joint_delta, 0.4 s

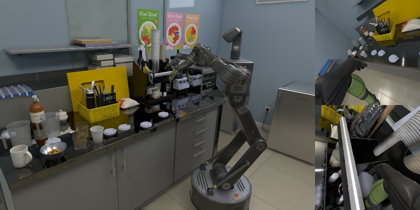R joints 76 76 -65 40 103 -62 -46, 467 -718 245, 5 -9 -99, 100 3 5, 57, tips 15 -2 125, 15 96 126, 6 45 66, -10 41 59, -22 41 54. L joints 109 62 -78 124 81 -91 61, 426 226 390, 0 0 -100, -100 0 0, 96, tips 15 12 123, 21 -106 124, 4 -106 125, -13 -107 122, -28 -104 102. Torso joints 472. Base. Camera 553 1593 707, 1 -94 -33, -100 -2 2

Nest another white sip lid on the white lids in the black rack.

R501500500499499500500501t500499500i500501500m500500500r500499501l501500500 B500500500
